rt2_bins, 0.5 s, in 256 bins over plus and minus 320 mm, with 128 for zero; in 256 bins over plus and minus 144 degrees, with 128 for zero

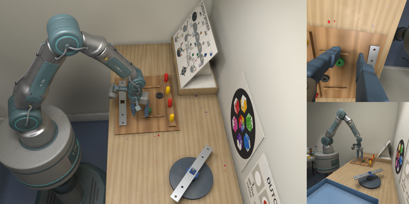R 462 149 89, -5 -1 -100, -99 10 5, 47. Base. Camera 547 -657 1260, 0 60 -80, 100 0 0

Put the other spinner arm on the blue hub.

0 95 167 117 128 128 136 123 128 128 128
